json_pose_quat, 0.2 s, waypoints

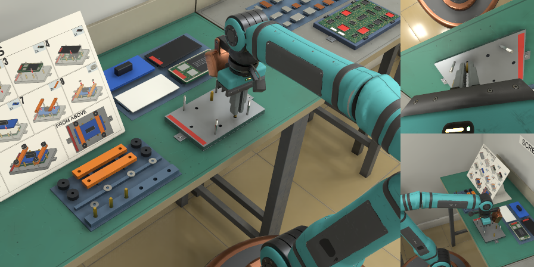R 364 -21 42, 0 0 -100, 0 100 0, 7. Camera -451 742 984, 57 -46 -68, -58 -81 6
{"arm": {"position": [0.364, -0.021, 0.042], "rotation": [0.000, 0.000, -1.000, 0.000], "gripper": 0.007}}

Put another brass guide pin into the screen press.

{"arm": {"position": [0.363, -0.021, 0.030], "rotation": [0.000, 0.000, -1.000, 0.001], "gripper": 0.000}}
